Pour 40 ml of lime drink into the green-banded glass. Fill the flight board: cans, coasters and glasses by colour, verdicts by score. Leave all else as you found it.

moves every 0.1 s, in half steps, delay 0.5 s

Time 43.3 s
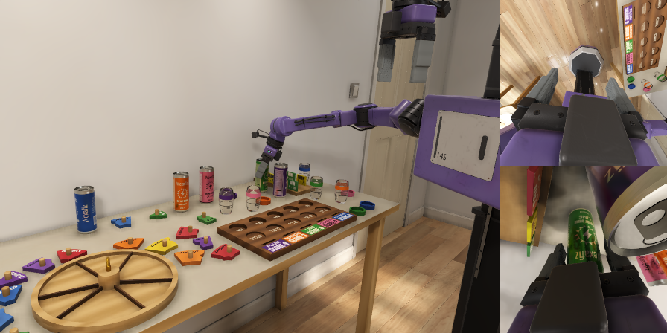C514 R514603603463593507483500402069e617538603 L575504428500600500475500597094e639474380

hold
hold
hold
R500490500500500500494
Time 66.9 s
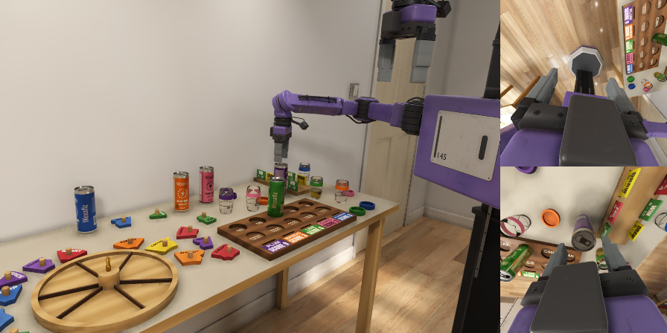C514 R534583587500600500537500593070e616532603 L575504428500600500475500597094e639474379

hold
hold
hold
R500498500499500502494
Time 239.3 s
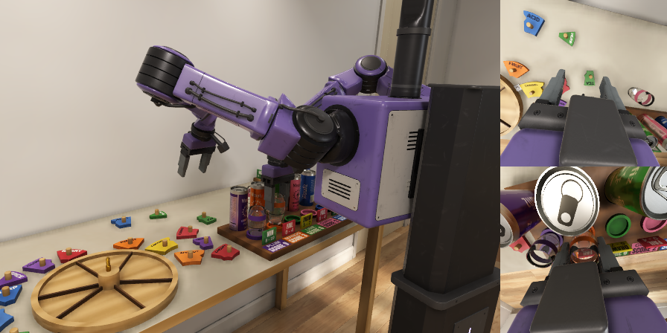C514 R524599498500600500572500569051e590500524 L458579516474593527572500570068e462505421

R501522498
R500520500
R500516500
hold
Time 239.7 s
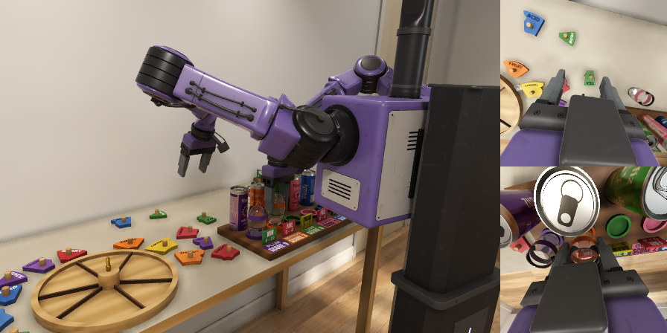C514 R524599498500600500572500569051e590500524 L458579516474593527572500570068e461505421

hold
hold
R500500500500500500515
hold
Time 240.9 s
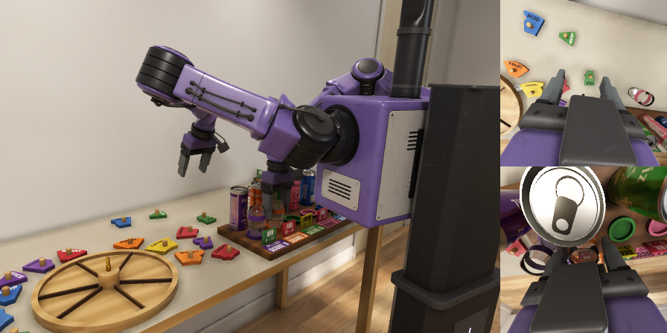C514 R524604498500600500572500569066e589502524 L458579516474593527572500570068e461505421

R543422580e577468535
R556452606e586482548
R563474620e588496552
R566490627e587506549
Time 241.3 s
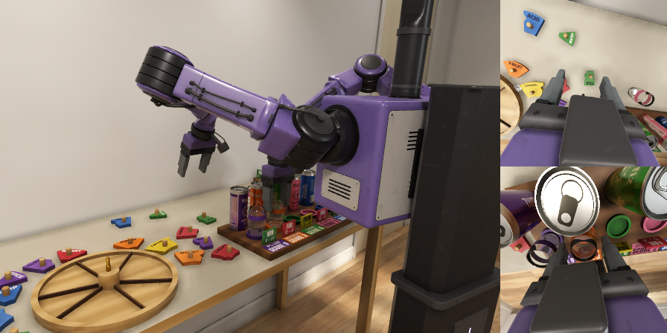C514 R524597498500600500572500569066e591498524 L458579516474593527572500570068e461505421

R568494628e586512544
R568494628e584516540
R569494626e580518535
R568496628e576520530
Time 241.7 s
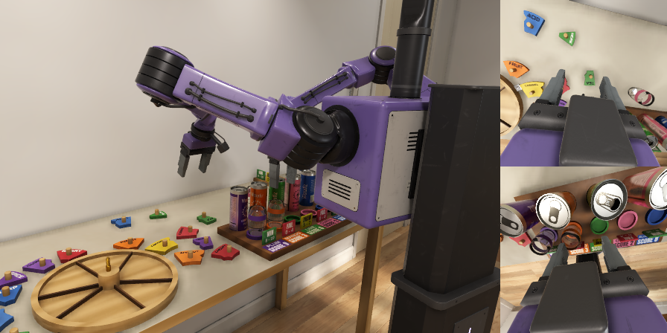C514 R529583509499600500572500569066e603492529 L458579516474593527572500570068e461505421

R568496628e571522524
R568494628e566524520
R569494626e558526518
R569494626e552528516
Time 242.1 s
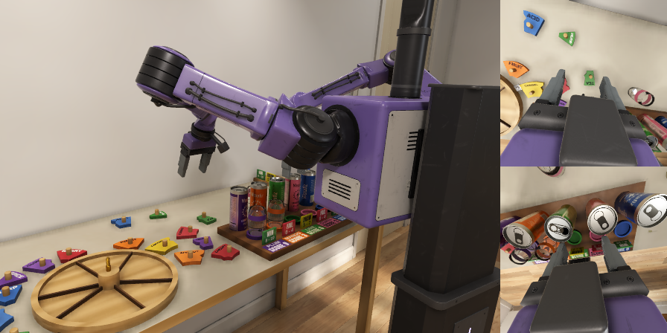C514 R541581530499600500572501569066e618494537 L458579516474593527572500570068e461505421

R567496625e544528513
R562504622e533530512
R559520612e523534513
R547546587501498498500e512538515
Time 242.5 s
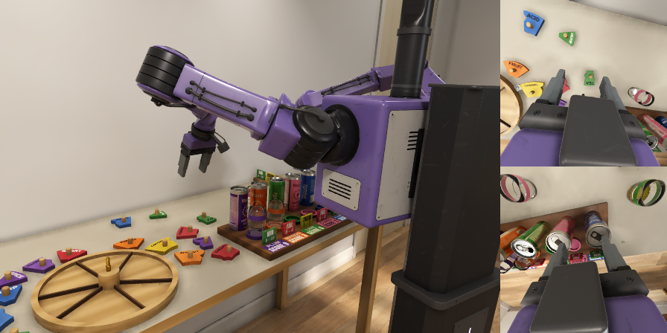C514 R552580552499600500572501569066e631498542 L458579516474593527572500570068e461505421

R532568560e502542516
R515574532
R505564513
R501540503
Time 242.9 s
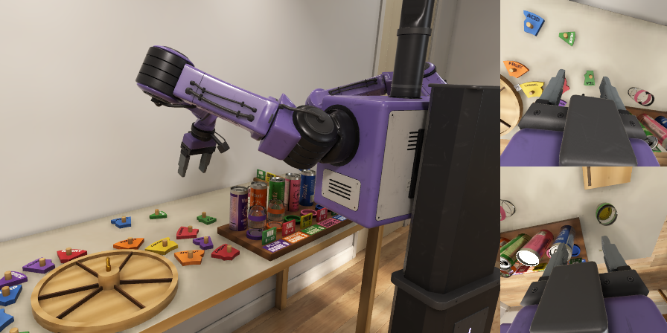C514 R563580573500600499572501569066e639502545 L458579516474593527572500570068e461505421

hold
hold
hold
hold
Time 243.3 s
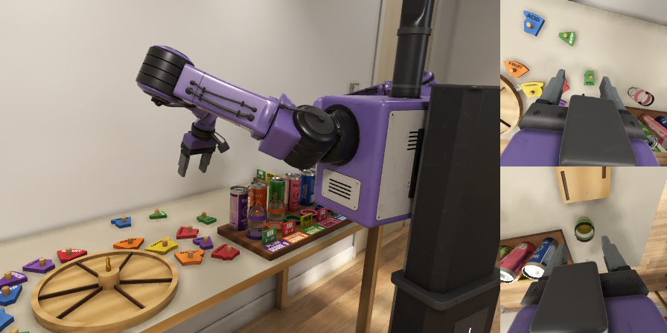C514 R570589586500600499571500570066e640509547 L458579516474593527572500570068e461505421

R499522497500500500506
R501544496
R501564496
R501566498e494534508
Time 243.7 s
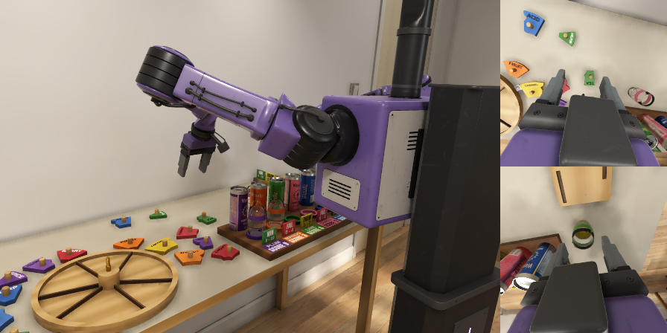C514 R570594586500600500571500570066e639511548 L458579516474593527572500570068e461505421

R501558498
R500544500
R500526500
hold
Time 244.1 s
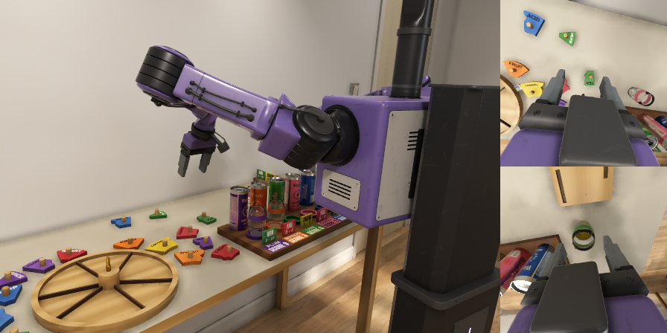C514 R570597586500600500571500570072e639512548 L458579516474593527572500570068e461505421

hold
hold
R500500500502500501494
hold
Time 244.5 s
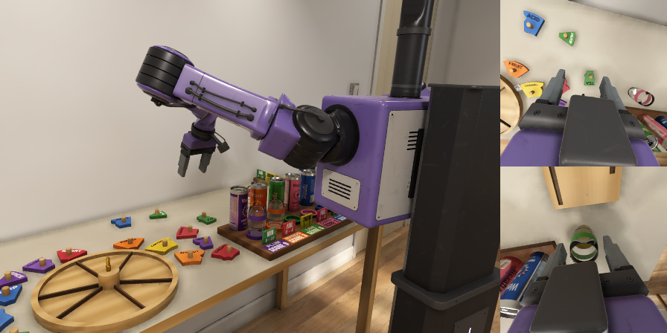C514 R570607585501600500571500570072e637517549 L458579516474593527572500570068e461505421

R500500500500502500494
hold
R500500500500500500494
hold
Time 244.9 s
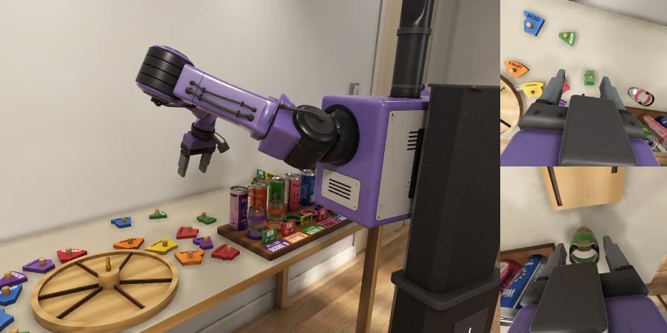C514 R570609585500600500571500570072e637518550 L458579516474593527572500570068e461505421

R500500500500500500494
hold
R500496500
R500480500
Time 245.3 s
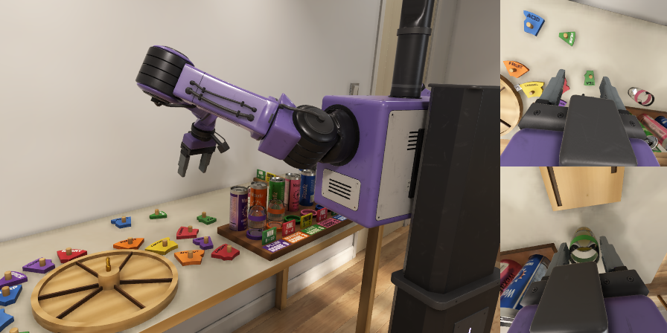C514 R570609585500600500572500570060e637518550 L458579516474593527572500570068e461505421

R500456500500500500494
R500422500
R501394498e521454487
R499372494e523448484
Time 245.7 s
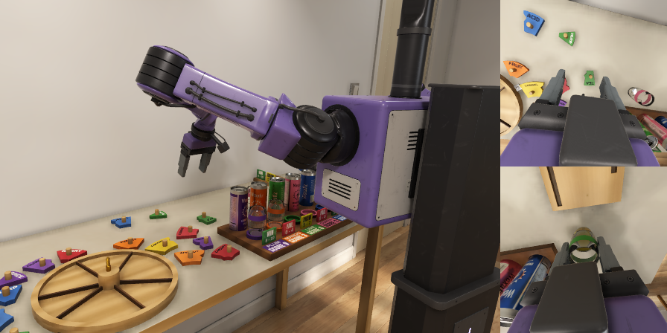C514 R570609585500600500572500570052e637518550 L458579516474593527572500570068e461505421

R496364488
R487368469
R477378445
R463406415e498444474
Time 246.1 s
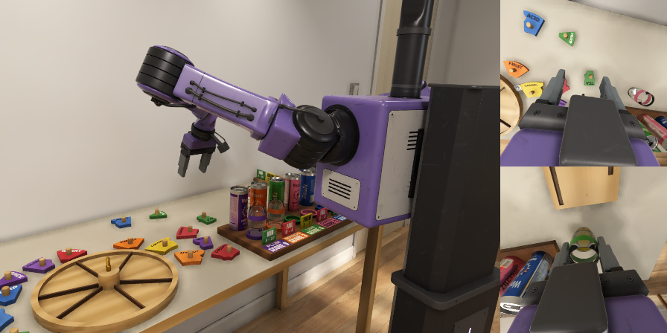C514 R570603586500600500572500569052e638515549 L458579516474593527572500570068e461505421

R455434392e492452476
R449466376e483462479
R444488368e472464481
R444500365e462468481
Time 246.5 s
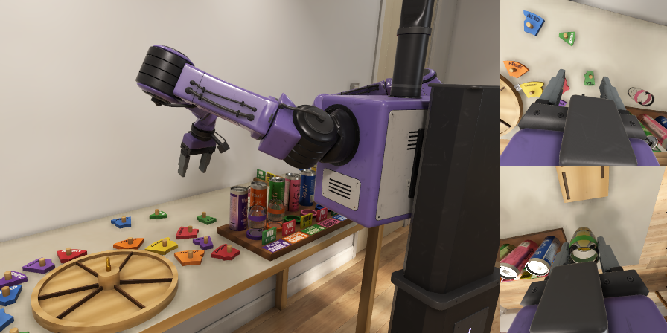C514 R570581584500600500572500569052e642505546 L458579516474593527572500570068e461505421

R444506365e455468481
R444506365e447470479
R444508365e439472476
R444514368e433476474
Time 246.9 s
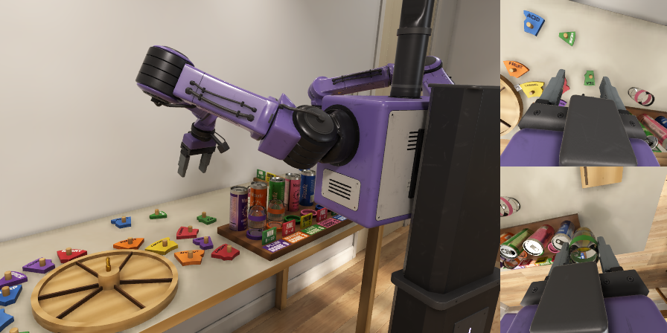C514 R563568568500600501572499569052e641496542 L458579516474593527572500570068e461505421

R445522371e427482472
R450546381e420494475
R455572395e417508480
R467602420e419526491
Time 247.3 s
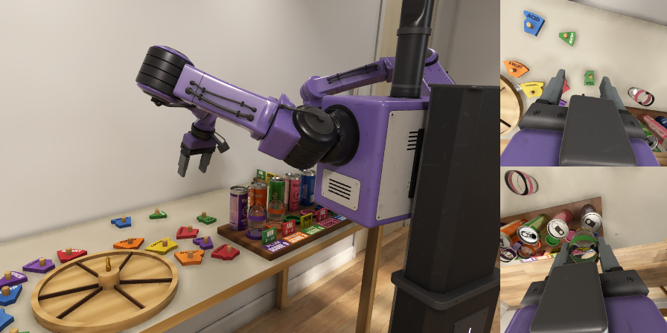C514 R553569546500600501572499569052e633491538 L458579516474593527572500570068e461505421

R477620445e425542500
R489618471e441548506
R496602488499502502500e456544509
R499566497
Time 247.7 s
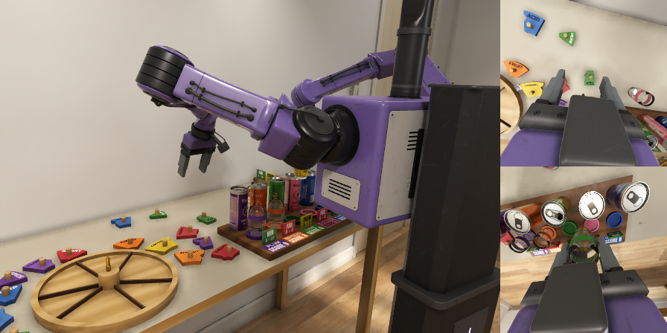C514 R544572524501600501572499569052e621487534 L458579516474593527572500570068e462505421

hold
hold
R500502500
hold
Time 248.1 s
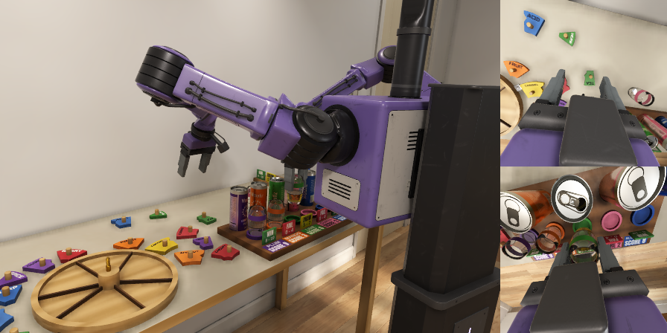C514 R539591513501600500572499569052e608493533 L458579516474593527572500570068e461505421

hold
hold
R503504499
R503508499
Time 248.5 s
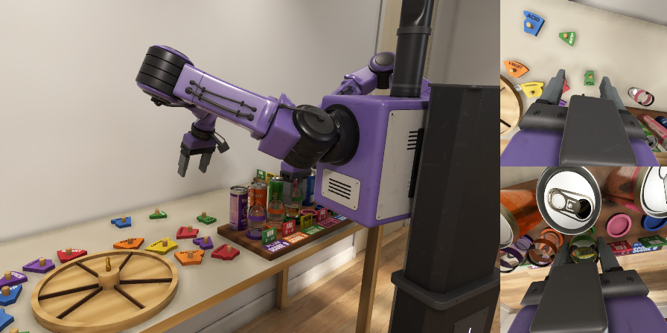C514 R539599512500600500573500569052e605496533 L458579516474593527572500570068e461505421

R503516499
R503520499
R500520500
R500516500
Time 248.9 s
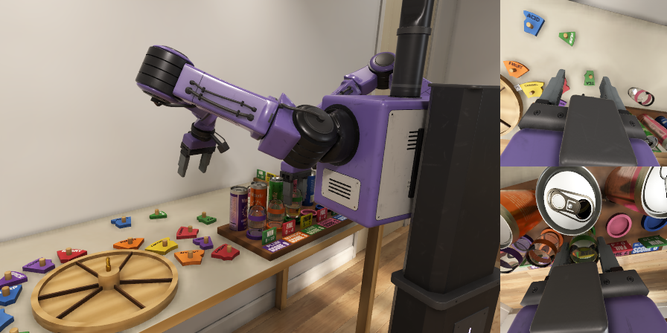C514 R539599512500600500573500569052e605497533 L458579516474593527572500570068e461505421

hold
hold
hold
hold
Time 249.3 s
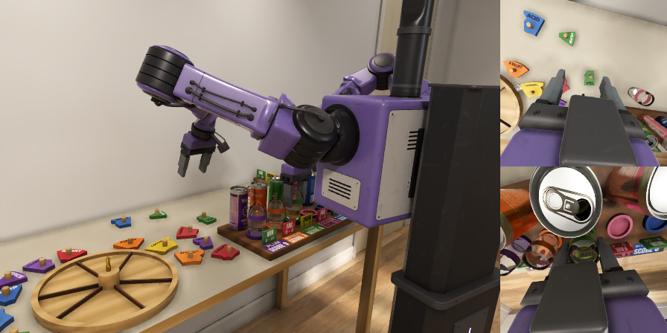C514 R539601512500600500573500569052e604497533 L458579516474593527572500570068e461505421

R500500500500500500515 L500500500500500500504
hold
hold
hold
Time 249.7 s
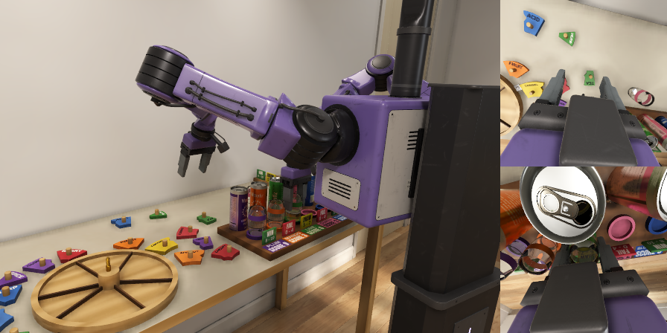C514 R539604512500600500573500569052e603498533 L458579516474593527572500570068e461505421

R501486498
R501464498
R502432504e532472500 L518502510498500499500
R505404511e547462498 L544508527493500493500
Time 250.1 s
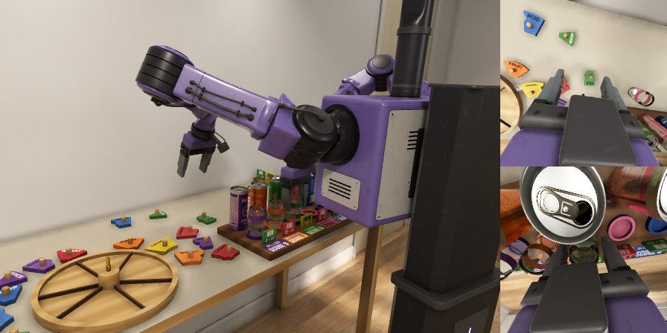C514 R539604512500600500573500569067e603498533 L458579516474593527572500570072e461505421

R515400535e563464507 L577516547488500489500
R531412569e575474514 L602522564484500484500
R543440601e582492524 L615526573482500483500
R551466621e584508530 L620526576482500480500
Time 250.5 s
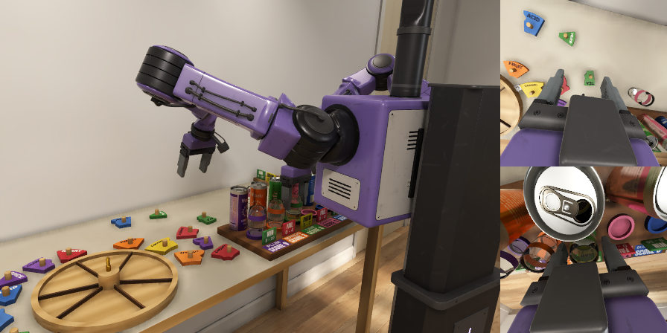C514 R539602512500600500573500569067e604497533 L458579516474593527572500570072e461505421

R555486629e578518531 L620526576480502479500
R556494632e574524530 L621526575480502479500
R557496633e567526526 L619526574482502480500
R556496635e559528523 L618526572482500480500
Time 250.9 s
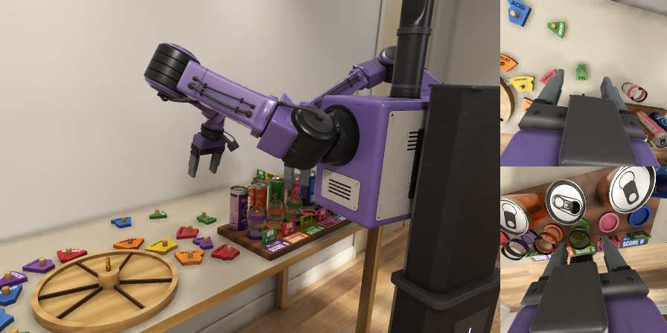C514 R541586517500600500572500569067e613491534 L468581522479595522571500570072e464503432

R557494633e553528519 L598532562484500484500
R555496629e544530518 L567540543491500489500
R548496615 L534538521
R535496587 L510524507499500497500
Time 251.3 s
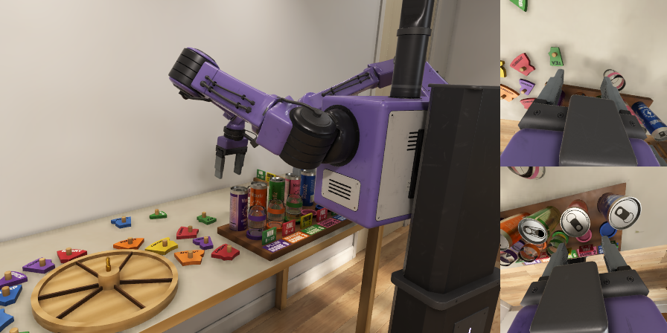C514 R550582538500600500573500569067e627493539 L488586535490599510572500570072e472504453

R522496556
hold
L500500500
hold
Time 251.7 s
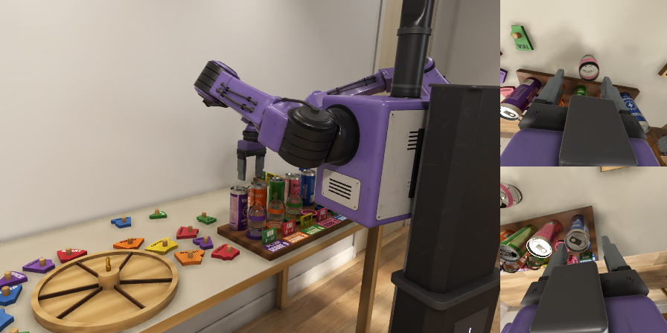C514 R560581560500600499573500569067e637498543 L505591546499600500572501570072e482510469

R500500500
hold
hold
hold
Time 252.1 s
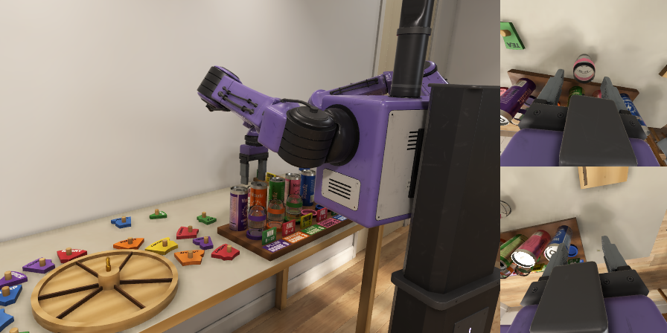C514 R564580572500600500573500569067e639501544 L507594547500600500572500570072e483512471

L503522499
L504544498
L505562496
L501566498
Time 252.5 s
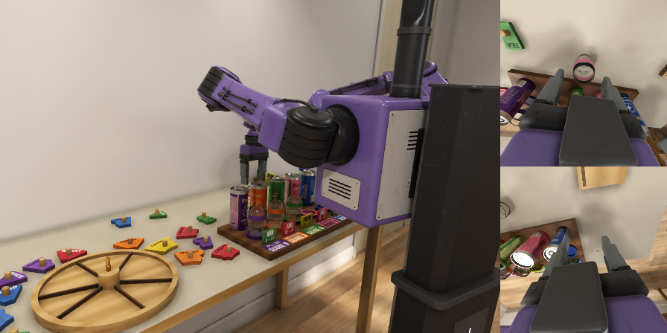C514 R565580573500600500573500569067e639501544 L507594547500600500572500570072e483512471

L500558500
L500546500
hold
L501512498
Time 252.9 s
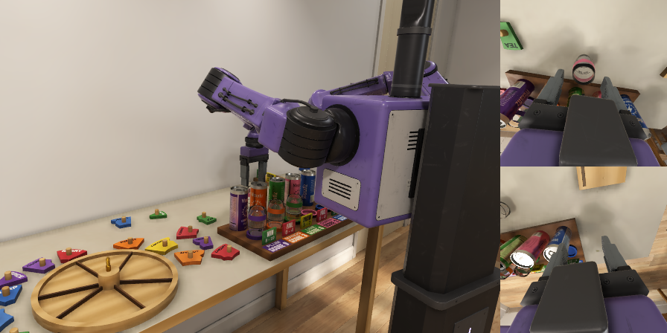C514 R565580573500600500573500569067e639501544 L507597547500600500572500570072e483514472

hold
hold
hold
L500500500500500500494
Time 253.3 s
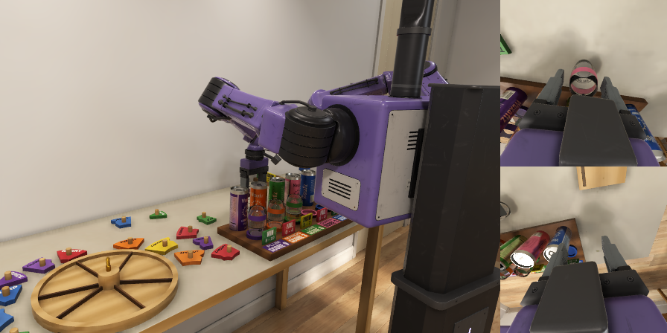C514 R565580573500600500573500569067e639501544 L507607547500600500572500570072e483519473

hold
L500500500500500500494
hold
L500500500500500500494
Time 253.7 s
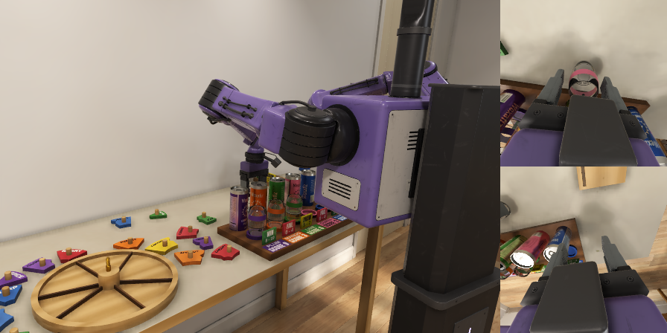C514 R565580573500600500573500569067e639501544 L507609547500600500572500570072e483520473

hold
L500498500500500500494
hold
L500498500500500500494
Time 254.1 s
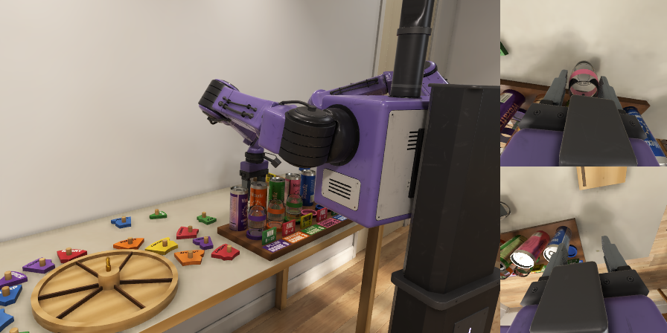C514 R565580573500600500573500569067e639501544 L507609547500600500572500570060e483520473

hold
L500496500
L500480500
L500458500
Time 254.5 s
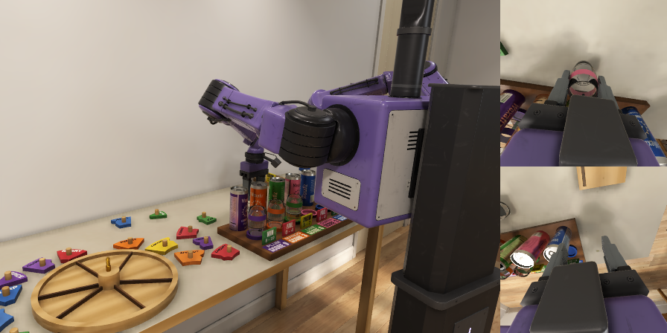C514 R565580573500600500573500569067e639501544 L507609547500600500572500570051e483520473

L500426500
L501400498
L500380500
L501370498
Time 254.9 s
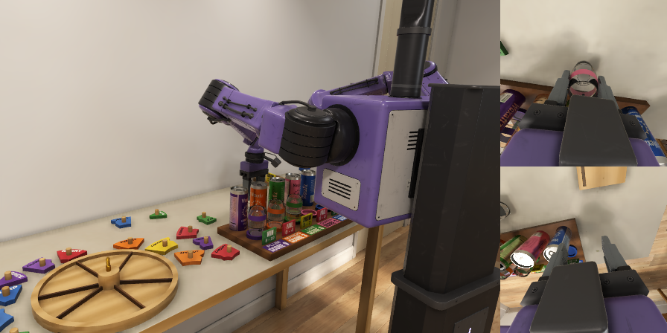C514 R565580573500600500573500569067e639501544 L507609547500600500572500570051e483520473

L506366499
L514370493
L545398480
L578432466
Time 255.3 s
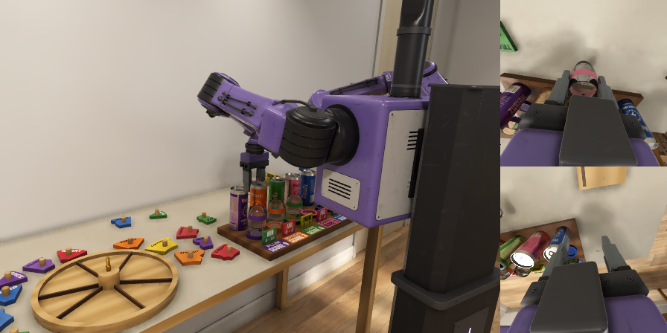C514 R564580573500600500573500569067e639501544 L507601547500600500572500570051e483515472

L608468455
L620492451
L625504447
L626510445
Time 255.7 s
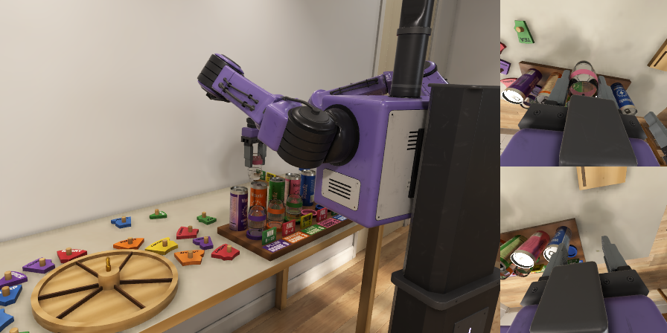C514 R565580573500600500573500569067e639501544 L508579547500600500572500570051e484504468

L625512444
L621520446
L600548456
L575580468
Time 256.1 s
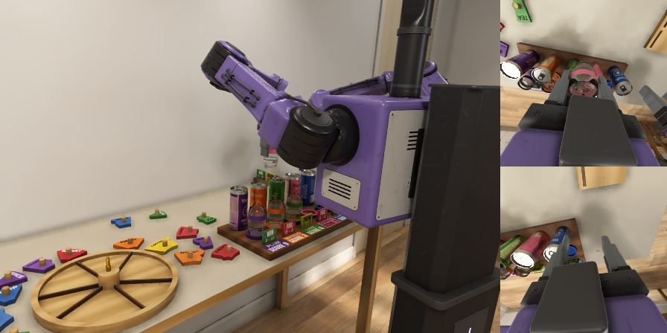C514 R565580573500600500573500569067e639501544 L523568540500600500572500570051e486498466

L543610483
L517622492501502498500
L504616498
L501596498
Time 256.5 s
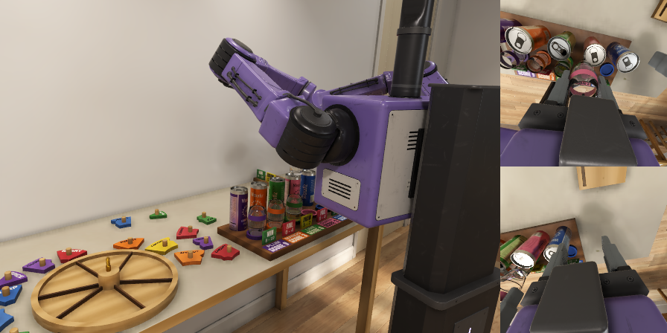C514 R565580573500600500573500569067e639501544 L542570532500600500572500570051e491496469

L500560500
L500530500
hold
hold
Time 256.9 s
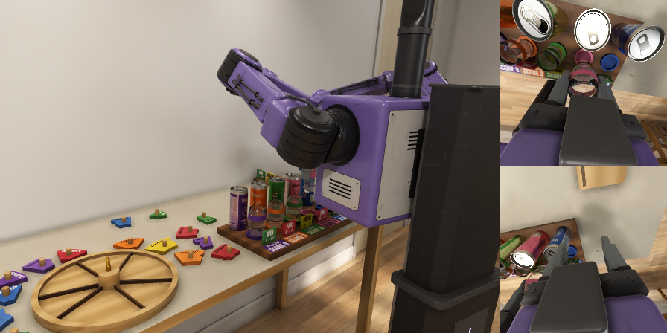C514 R565580573500600500573500569067e639501544 L554586527500600500572501570051e494503475

hold
hold
hold
L499504497
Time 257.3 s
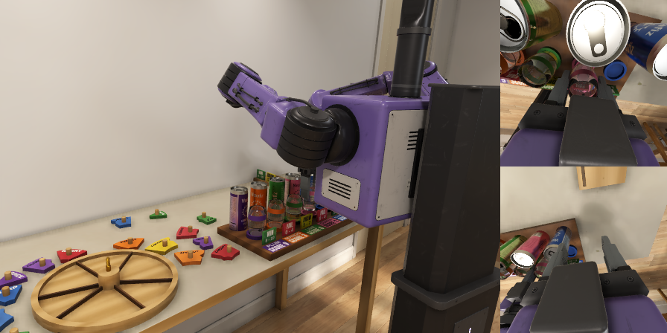C514 R565580573500600500573500569067e639501544 L554599527500600500572500569051e495510478

L499510497
L499518497499500502500e507502504
L499522497
L500520500
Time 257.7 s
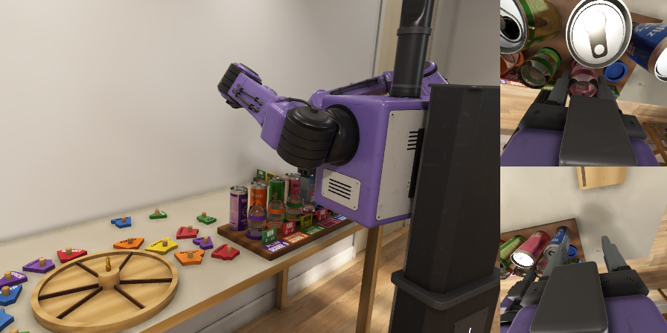C514 R565580573500600500573500569067e639501544 L554599527500600500572500569051e495510478

L500514500
L500508500
hold
hold
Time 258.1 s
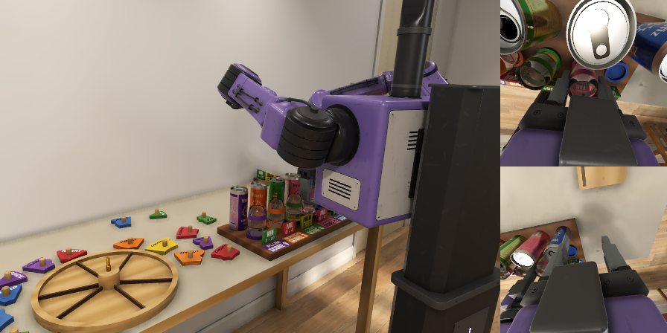C514 R565580573500600500573500569067e639501544 L554601527500600500572500569051e495510478

hold
R500500500500500500506 L500500500500500500515
hold
hold
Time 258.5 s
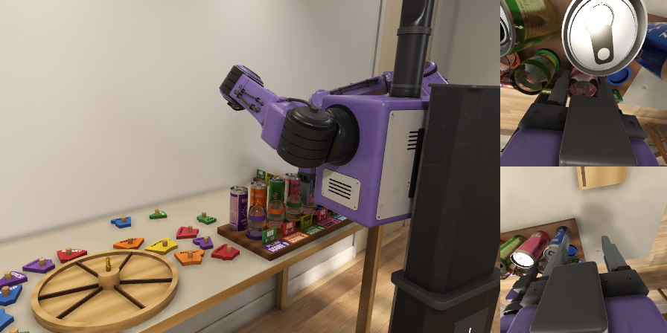C514 R565580573500600500573500569067e639501544 L554603527499600500572501569051e496511479

hold
R501500506 L500494500
R501504534507504504500 L500474500
R501510570515510510500 L498450499
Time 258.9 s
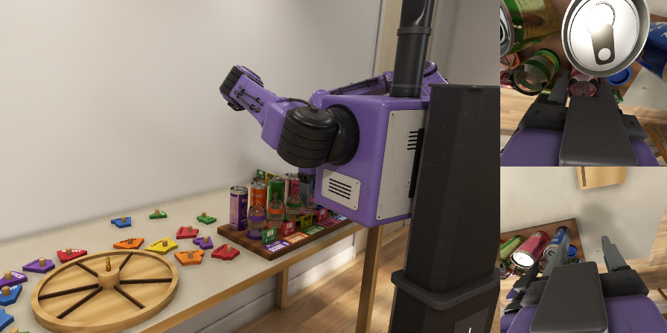C514 R565580573500600500573500569068e639501544 L554604527499600500572501569065e496511479

R500516607523518516500e506524509 L497424498
R499518630529522517500e504532512 L489408495
R498518641533524520500 L464408485
R499516644534522521500 L436420473
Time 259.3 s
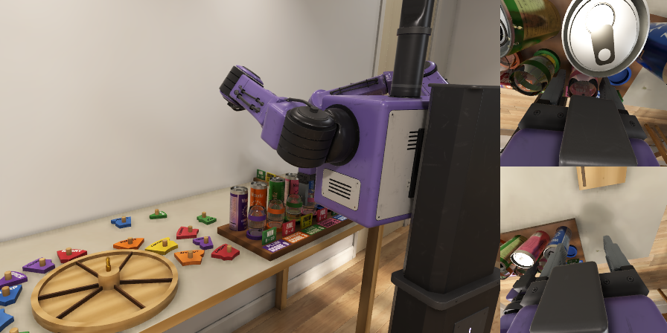C514 R565580573500600500573500569073e639501544 L554604527499600500572501569066e496511479

R501516645534522521500 L409446460
R500516647534522521500 L393468454
R500516647534524521500e472544513 L386486451
R502516646534524521500e464550514 L384494450
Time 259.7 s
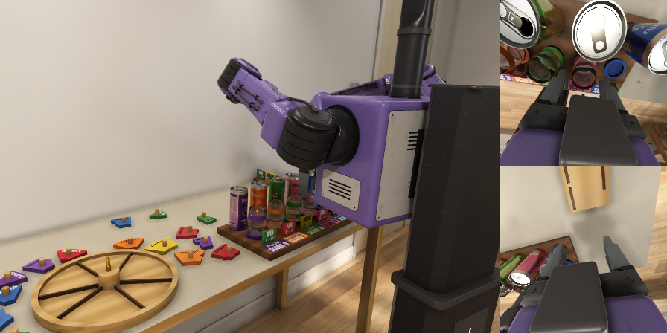C514 R565583588494599511578498563073e640504545 L553593526500600500572500569066e494506476

R502516644534524521500e458558512 L387496453
R503518635531522519500 L393496454
R500528599524516514500 L415496464
R500534560515510510500 L439498473
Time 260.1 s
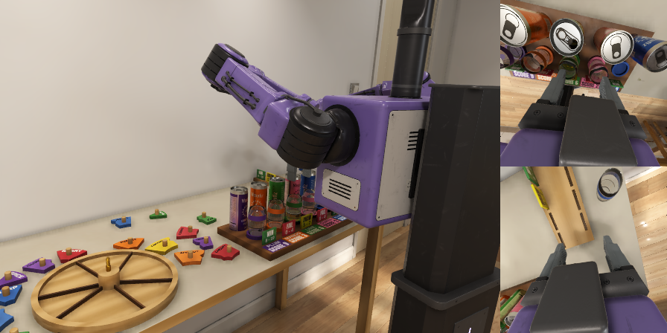C514 R565585609486595527585497553073e637510547 L543582522500600500572500569066e484499465

R500528529508504506500 L467500485
L486500493
R501504503
hold
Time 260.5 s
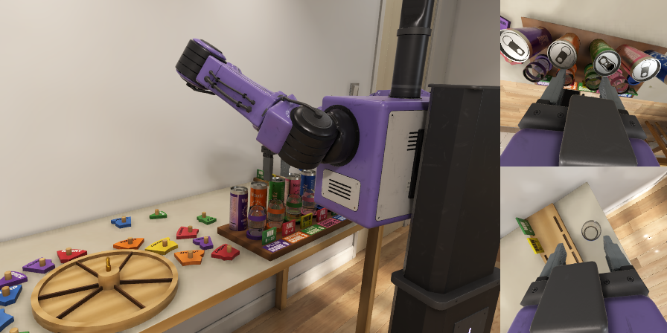C514 R565589636481585549592499538073e630519549 L522581513500600500572500569066e473499450

R498500499
hold
hold
R503522499
